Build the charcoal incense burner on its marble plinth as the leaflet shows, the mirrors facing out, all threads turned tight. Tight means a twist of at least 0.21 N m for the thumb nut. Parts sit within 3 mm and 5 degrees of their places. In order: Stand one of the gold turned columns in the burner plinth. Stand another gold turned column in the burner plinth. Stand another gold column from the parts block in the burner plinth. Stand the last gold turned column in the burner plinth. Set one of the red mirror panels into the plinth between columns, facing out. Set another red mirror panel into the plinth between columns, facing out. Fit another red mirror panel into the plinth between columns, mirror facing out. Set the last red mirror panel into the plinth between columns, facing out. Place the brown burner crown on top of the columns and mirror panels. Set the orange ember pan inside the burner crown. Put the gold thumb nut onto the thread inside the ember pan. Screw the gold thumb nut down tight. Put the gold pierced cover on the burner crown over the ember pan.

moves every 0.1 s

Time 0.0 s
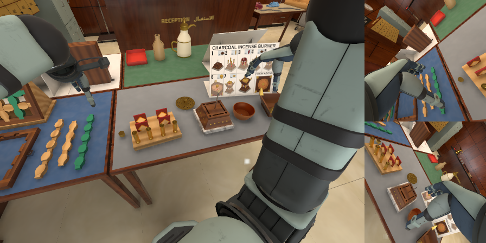C548 R562562347499600501444499583081t513490603i518589604m503590605r489590602e538504283 L426570339500600499557500418081t513510603i518411604m503411605r489410602e441518248 E466548

R500499498 L500499498
R500497498 L500497498
R500490499e500491501 L500490499e500492501
R499482499e499482502 L499482499e500483502
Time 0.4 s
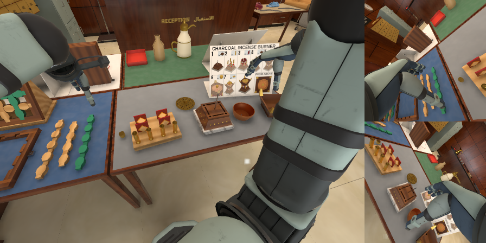C548 R562561347499600501444499583081t513490603i518589604m503590605r489590602e539505282 L426570339500600499557500418081t513510603i518411604m503411605r489410602e442519248 E466548

R499475498e500477501 L499476498e500478501
R500472498e501478499 L500473498e502479501
R500474498e501479500 L500474498e502479501
R500477498e500479501 L500477498e501480501
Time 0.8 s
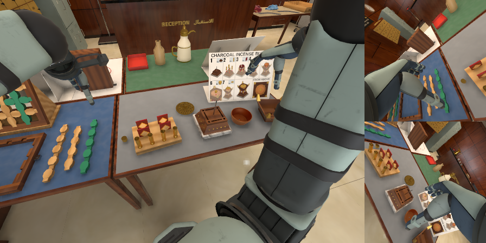C548 R562560347499600501444499583081t513490603i518589604m503590605r489590602e539505282 L426569339500600499557500418081t513510603i518411604m503411605r489410602e442518248 E466548

R500479499e500479501 L500479498e499480502
R499481499e499479502 L500481499e499480502
R499486498e498481504 L499486498e498482502
R500493498
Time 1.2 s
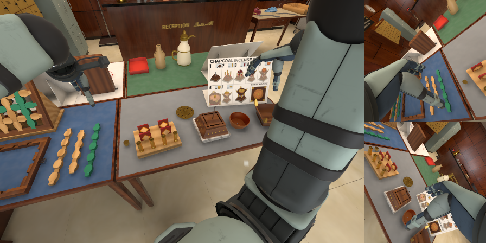C548 R562562347499600500444499583081t513490603i518589604m503590605r489590602e538504282 L426570338500600499557500418081t513510603i518411604m503411605r489410602e442518248 E466548

hold
hold
L500498499
hold
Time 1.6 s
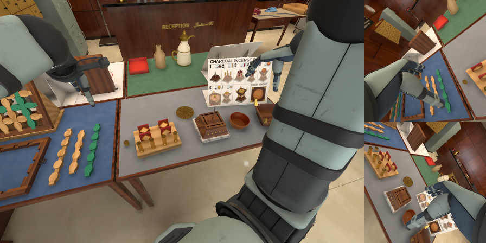C548 R562562347499600500444499583081t513490603i518589604m503590605r489590602e539504283 L426570339500600499557499418081t513510603i518411604m503411605r489410602e441518248 E466548

hold
B501495497
B503486492
B506476486
